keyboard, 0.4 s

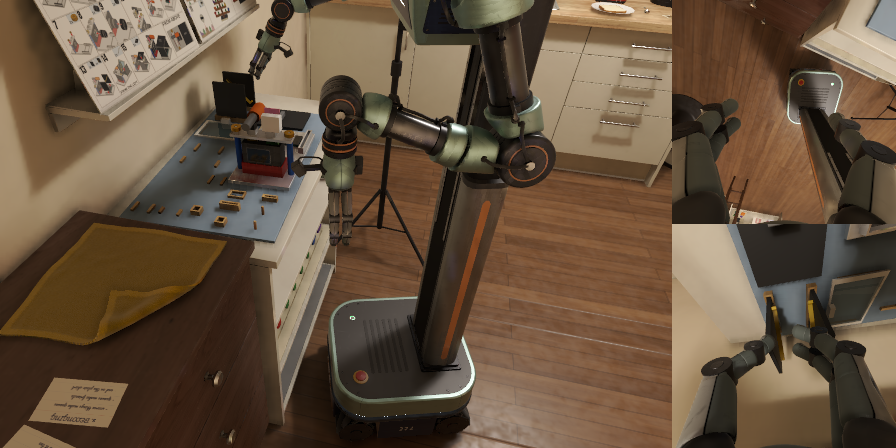R -247 623 1558, -42 90 8, -29 -5 -96, 18, tips 0 -19 146, 12 17 146, -12 17 146. L 16 567 711, 0 100 0, -9 0 100, 100, tips 0 60 146, 12 -58 147, -12 -58 147. Base. Camera 789, 2 63 77, 100 -2 0

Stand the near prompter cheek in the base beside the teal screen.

R> a55 r1 w31 i4 q5 j5
